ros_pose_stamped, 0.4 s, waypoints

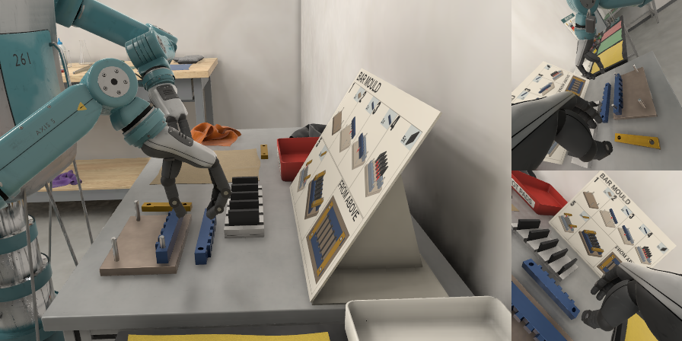R 429 -187 96, -1 0 -100, 100 9 -1, 31, tips 15 24 124, 21 70 126, 4 70 126. L 358 35 118, 0 0 -100, -60 80 0, 36, tips 15 -21 124, 21 -72 125, 4 -73 125. Base. Camera 526 -821 383, 0 94 -34, 100 -1 -3
right_pose: {position: {x: 0.4290, y: -0.1866, z: 0.0960}, orientation: {x: -0.676, y: -0.737, z: 0.000, w: 0.004}}
right_gripper: {position: 0.0315}
right_thumb: {thumb_x: 0.0153, thumb_y: 0.0237, thumb_z: 0.1244}
right_index: {index_x: 0.0210, index_y: 0.0705, index_z: 0.1256}
right_middle: {middle_x: 0.0042, middle_y: 0.0700, middle_z: 0.1256}
left_pose: {position: {x: 0.3584, y: 0.0351, z: 0.1179}, orientation: {x: -0.315, y: 0.949, z: -0.001, w: 0.000}}
left_gripper: {position: 0.0360}
left_thumb: {thumb_x: 0.0152, thumb_y: -0.0213, thumb_z: 0.1243}
left_index: {index_x: 0.0211, index_y: -0.0722, index_z: 0.1249}
left_middle: {middle_x: 0.0040, middle_y: -0.0726, middle_z: 0.1254}
base: {forward: 0.0000, left: 0.0000, turn_left: 0.000}

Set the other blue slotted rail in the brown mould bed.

right_pose: {position: {x: 0.4344, y: -0.1312, z: 0.0660}, orientation: {x: -0.710, y: -0.705, z: -0.001, w: 0.001}}
right_gripper: {position: 0.0319}
right_thumb: {thumb_x: 0.0155, thumb_y: 0.0234, thumb_z: 0.1244}
right_index: {index_x: 0.0210, index_y: 0.0707, index_z: 0.1256}
right_middle: {middle_x: 0.0042, middle_y: 0.0699, middle_z: 0.1256}
left_pose: {position: {x: 0.3471, y: 0.1242, z: 0.1201}, orientation: {x: -0.080, y: 0.997, z: -0.001, w: -0.001}}
left_gripper: {position: 0.0361}
left_thumb: {thumb_x: 0.0153, thumb_y: -0.0213, thumb_z: 0.1242}
left_middle: {middle_x: 0.0041, middle_y: -0.0719, middle_z: 0.1257}
